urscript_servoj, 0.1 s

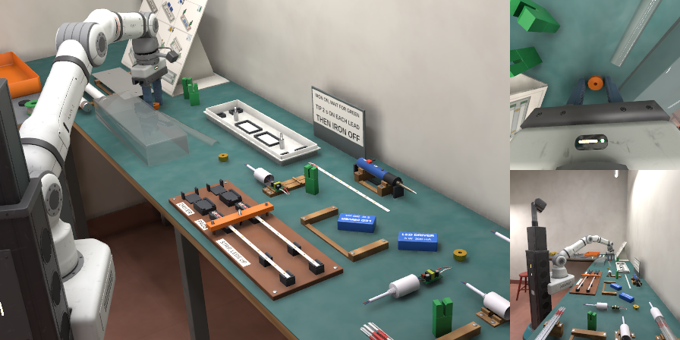R joints 16 54 51 0 75 -77, 744 -195 16, -1 0 -100, -88 48 1, 37. Torso joints 305. Base. Camera -1293 -430 761, 90 -1 -43, -5 -100 -8
servoj([0.2762, 0.9442, 0.8893, -0.0053, 1.3168, -1.3500])
rq_move(168)
set_torso([0.305])
set_base([0.000, 0.000, 0.0000])

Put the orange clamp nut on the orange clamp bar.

servoj([0.2759, 0.9417, 0.8928, -0.0054, 1.3166, -1.3498])
rq_move(254)
set_base([0.000, 0.000, 0.0001])
